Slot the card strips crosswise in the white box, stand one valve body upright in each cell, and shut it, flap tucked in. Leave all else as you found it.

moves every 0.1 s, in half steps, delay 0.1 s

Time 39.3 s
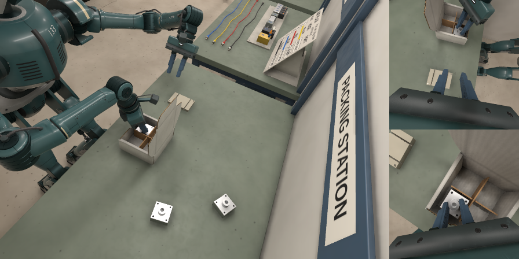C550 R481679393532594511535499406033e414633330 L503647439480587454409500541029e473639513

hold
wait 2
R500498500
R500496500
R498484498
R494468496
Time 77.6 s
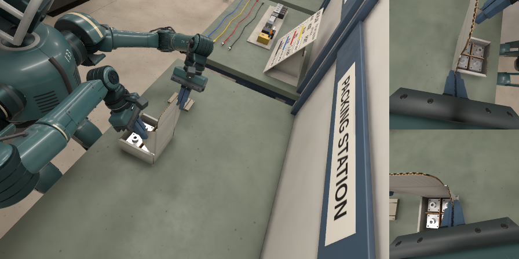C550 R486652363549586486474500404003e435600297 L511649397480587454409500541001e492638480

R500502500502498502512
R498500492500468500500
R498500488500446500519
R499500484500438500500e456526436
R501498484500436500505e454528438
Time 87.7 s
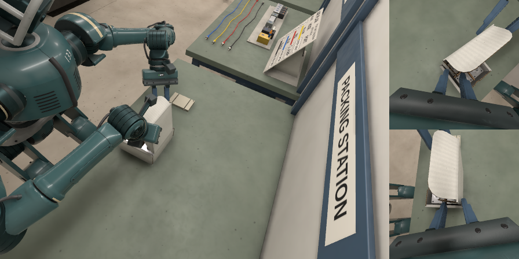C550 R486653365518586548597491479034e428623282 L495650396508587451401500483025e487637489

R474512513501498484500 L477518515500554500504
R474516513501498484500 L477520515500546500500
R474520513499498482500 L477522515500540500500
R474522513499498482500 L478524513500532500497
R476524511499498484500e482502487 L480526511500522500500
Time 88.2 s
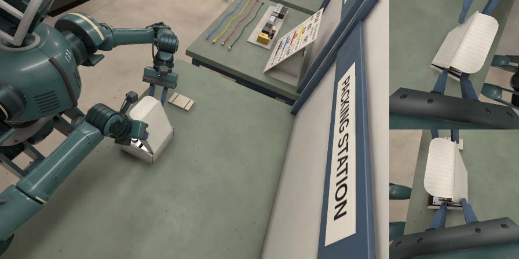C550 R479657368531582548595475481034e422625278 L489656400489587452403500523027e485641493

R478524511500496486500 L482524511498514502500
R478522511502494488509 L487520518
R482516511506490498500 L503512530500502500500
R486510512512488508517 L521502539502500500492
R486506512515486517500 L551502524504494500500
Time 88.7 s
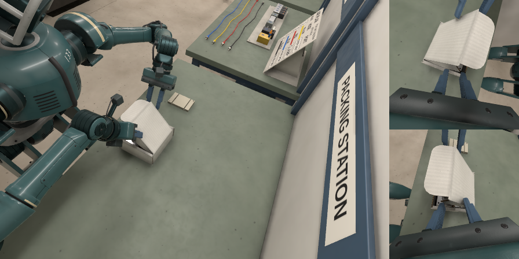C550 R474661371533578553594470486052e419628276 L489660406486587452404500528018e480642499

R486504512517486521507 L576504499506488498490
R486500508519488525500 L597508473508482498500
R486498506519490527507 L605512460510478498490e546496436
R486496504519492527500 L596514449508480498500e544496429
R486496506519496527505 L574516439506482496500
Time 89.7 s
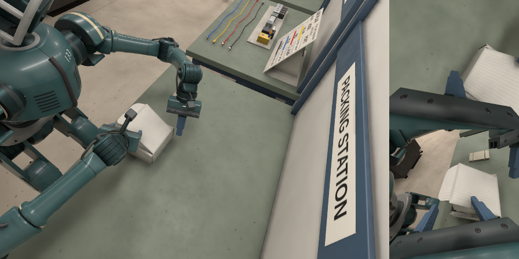C550 R468659374498560580598516490078e418639276 L511669378496591458400499509000e494645469

R496498502506500508500 L468520453
L483512473
R500502500
hold
L500498502
R500502502 L498500500
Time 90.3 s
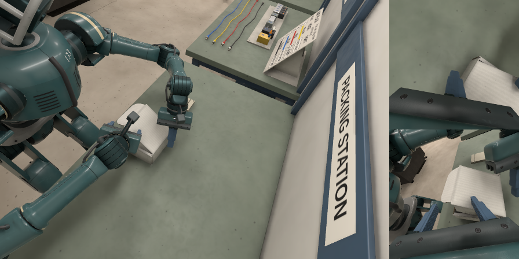C550 R468658375496557582598520490077e417640276 L507672372496591458400500509000e495646464

R500500508500508504500 L494502500
R502498514500516506500 L490508498
R501498520502524508500 L486512498500502500500
R503498524502530510497 L482514497
R507500526498530506500 L484512499500502500500
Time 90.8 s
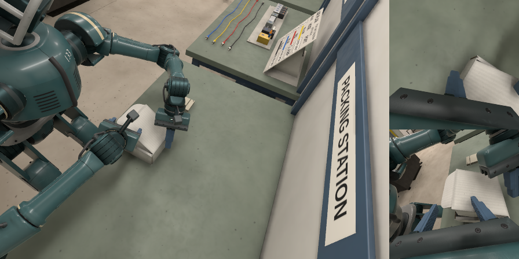C550 R468658379507557582594525475074e417638276 L504674371496591458400500510000e495647464

R511502526494528498495 L488508500
R511506522490522486500e508462500 L494504500
R509510516487516476495
R508514506481510465500
R506518500479504457493
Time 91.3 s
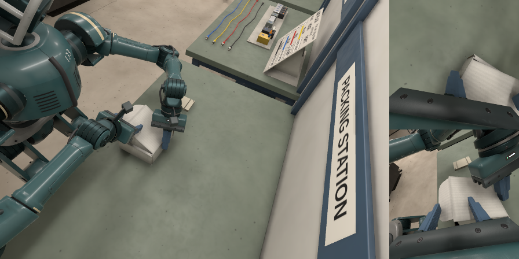C550 R471660383531562572590506456064e419629276 L503675371495591458401500510000e494648464

R506520496478500451500
R506524496476500449494
R504528498477500457500
R502530500485500467494
R500526502494500488500
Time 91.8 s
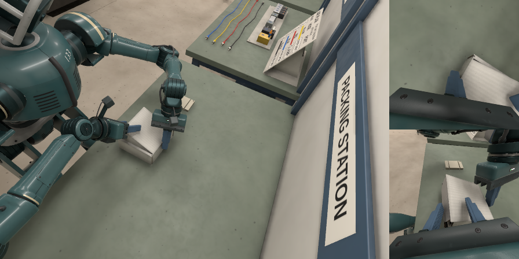C550 R471666383555557562584463460047e420634277 L503675371496591458401500510000e494648464

R498526500502502506500 L500502500
R498526500502502512500
R498526500500500512500
hold
hold
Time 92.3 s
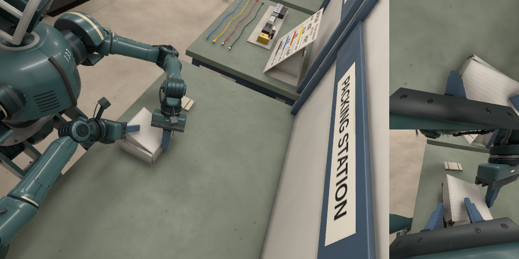C550 R471666383555555563583463459048e419636276 L502675371496591458401500510000e494648464

R502518498496502506505e508494504
R504510498494502502500
R510504494490502496496
R510500494490502492500
R508498496494502492500
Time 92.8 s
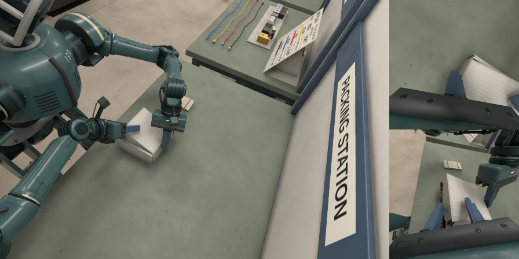C550 R472666383558556560582458460050e420635277 L503675371495591458401500510000e494648464

hold
hold
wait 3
R500506500500500504503
R496512502502500506496
R496512502506500512500
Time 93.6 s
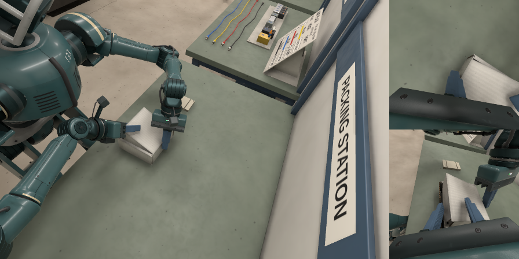C550 R472667383558556559581457460053e420636277 L503675371495591458401500510000e494648464

R494510502509500516500
R496504502506500512500
R498502500502500506500
R500502500
hold
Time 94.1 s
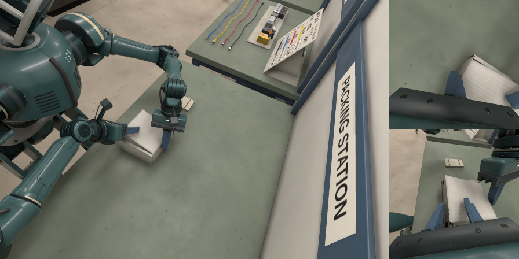C550 R471668383553558562585466459046e420635277 L503675371495591458401500510000e494648464

R500502500500500502507
R494502504504500510500
R488504506509500520510
R486508508511500522500e498494498
R488514506509500518500e498500500
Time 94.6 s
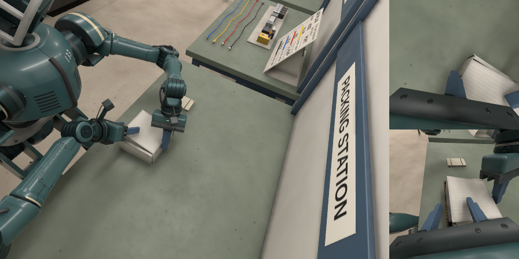C550 R469669384547560565587478457058e419635277 L503675371495591458401500510000e494648464

R490520506e500504500
R494524504e500514500
R496522502500500502500
R498514500
R500508500
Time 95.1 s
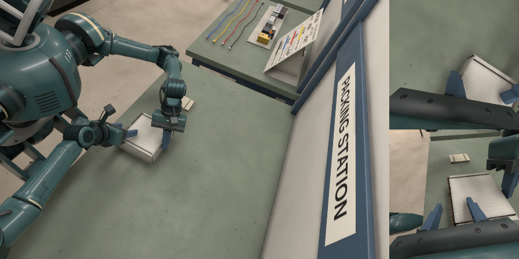C550 R467673385545560566588482457057e419637277 L503675371495591458401500510000e494648464

R500504500
hold
hold
R502502498500500502496
R504502498500500502488
R508500496
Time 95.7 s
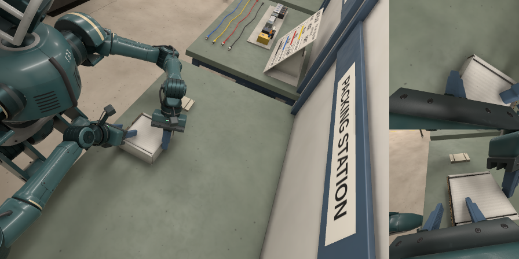C550 R468673385544560566588482457045e419637277 L503675371496591458401500510000e494648464

R508500496500500502492
R510500496
R508500496498500500495
R508500496
hold
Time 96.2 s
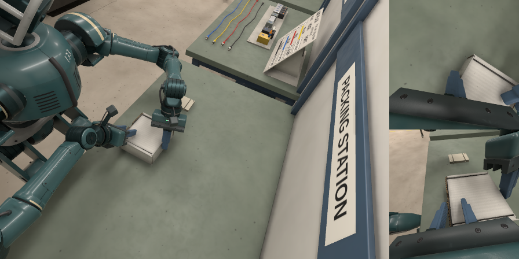C550 R469673384544561566589483457033e419636277 L503675371496591458401500510000e494648464

R508500496
R508500496
hold
hold
R502494498500502500505 L504494498
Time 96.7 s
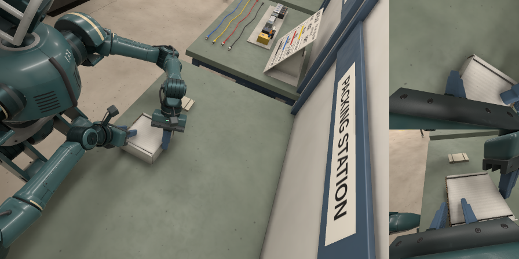C550 R469673384543561566589483457033e419636277 L503675371496591458401500510000e494648464

R496486498500502500516 L508486498
R488470496498502500500 L512468504
R488456488496504504512 L514454512500500500514
R495448468492512514500 L511448534500500500510
R502446446485520522510e478426489 L502450556500500500529
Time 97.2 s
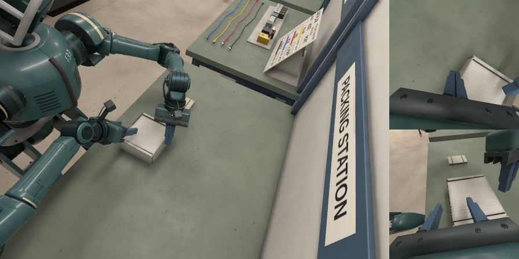C550 R468665380544565562587486453058e417629275 L505666374495591458401500511010e495644466

R506448428481526527500 L493454584
R507448420477530531509 L486462602500500500538
R507450418477530533500 L482466611
R507452424477528533504 L480468615502500500540
R504462438481524527500 L482468613
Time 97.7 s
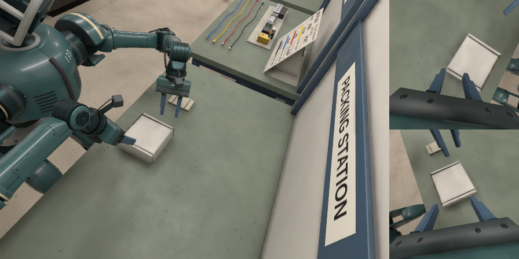C550 R469651360536586538575498434080e412613275 L502655401496590458401501510049e488640488

R502472456487518520500 L482470607502500502531
R501486476 L485476588
L490484562
R502500498498500500500 L495492532
hold
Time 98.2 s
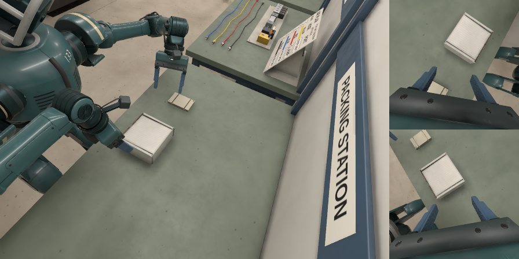C550 R469647354531590530570500428080e411609275 L499650420496591458401500510080e476636504

hold
R500502500
hold
hold
hold
